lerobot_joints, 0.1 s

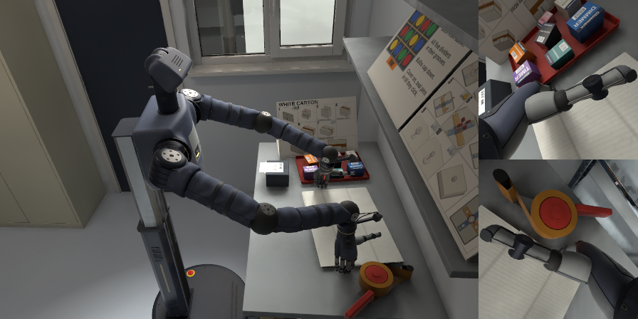R joints 67 24 -83 47 70 -77 114, 652 -230 44, -2 50 -86, 3 -86 -50, 86, tips 122 4 33, 21 104 125, 4 106 125, -13 107 121, -29 103 103. L joints 69 6 -88 35 64 -82 125, 657 141 36, 1 -35 -94, 3 -94 35, 88, tips 122 -4 33, 21 -106 124, 4 -107 125, -13 -107 122, -29 -103 103. Torso joints 828. Base. Camera 353 -1091 1095, -6 82 -57, 100 2 -8
{"right_j1.pos": 67.4, "right_j2.pos": 24.0, "right_j3.pos": -82.5, "right_j4.pos": 47.4, "right_j5.pos": 69.5, "right_j6.pos": -77.3, "right_j7.pos": 113.6, "right_grip.pos": 90, "right_thumb_x.pos": 122.4, "right_thumb_y.pos": 4.0, "right_thumb_z.pos": 33.3, "right_index_x.pos": 20.6, "right_index_y.pos": 104.4, "right_index_z.pos": 124.7, "right_middle_x.pos": 4.3, "right_middle_y.pos": 106.3, "right_middle_z.pos": 125.0, "right_ring_x.pos": -12.7, "right_ring_y.pos": 107.2, "right_ring_z.pos": 121.4, "right_little_x.pos": -29.0, "right_little_y.pos": 102.9, "right_little_z.pos": 102.8, "left_j1.pos": 69.1, "left_j2.pos": 6.4, "left_j3.pos": -88.1, "left_j4.pos": 35.2, "left_j5.pos": 63.9, "left_j6.pos": -82.4, "left_j7.pos": 125.2, "left_grip.pos": 91, "left_thumb_x.pos": 122.4, "left_thumb_y.pos": -3.6, "left_thumb_z.pos": 32.9, "left_index_x.pos": 21.1, "left_index_y.pos": -105.7, "left_index_z.pos": 124.2, "left_middle_x.pos": 3.8, "left_middle_y.pos": -106.6, "left_middle_z.pos": 125.5, "left_ring_x.pos": -12.5, "left_ring_y.pos": -106.9, "left_ring_z.pos": 121.6, "left_little_x.pos": -29.0, "left_little_y.pos": -102.9, "left_little_z.pos": 102.8, "t1.pos": 828.1, "forward.pos": 0.0, "left.pos": 0.0, "turn_left.pos": 0.0}

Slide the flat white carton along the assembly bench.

{"right_j1.pos": 67.1, "right_j2.pos": 23.3, "right_j3.pos": -82.5, "right_j4.pos": 46.0, "right_j5.pos": 69.3, "right_j6.pos": -76.7, "right_j7.pos": 113.1, "right_grip.pos": 90, "right_thumb_x.pos": 122.6, "right_thumb_y.pos": 3.8, "right_thumb_z.pos": 33.0, "right_index_x.pos": 21.1, "right_index_y.pos": 105.8, "right_index_z.pos": 123.9, "right_middle_x.pos": 4.4, "right_middle_y.pos": 106.4, "right_middle_z.pos": 125.1, "right_ring_x.pos": -12.7, "right_ring_y.pos": 107.4, "right_ring_z.pos": 121.1, "right_little_x.pos": -27.7, "right_little_y.pos": 105.2, "right_little_z.pos": 101.6, "left_j1.pos": 68.7, "left_j2.pos": 5.7, "left_j3.pos": -88.1, "left_j4.pos": 33.7, "left_j5.pos": 63.6, "left_j6.pos": -81.7, "left_j7.pos": 124.8, "left_grip.pos": 92, "left_thumb_x.pos": 122.5, "left_thumb_y.pos": -3.2, "left_thumb_z.pos": 33.7, "left_index_x.pos": 21.1, "left_index_y.pos": -105.7, "left_index_z.pos": 124.2, "left_middle_x.pos": 4.0, "left_middle_y.pos": -106.2, "left_middle_z.pos": 125.3, "left_ring_x.pos": -12.6, "left_ring_y.pos": -106.9, "left_ring_z.pos": 121.5, "left_little_x.pos": -28.1, "left_little_y.pos": -104.4, "left_little_z.pos": 102.2, "t1.pos": 828.0, "forward.pos": 0.1, "left.pos": 0.0, "turn_left.pos": 0.0}
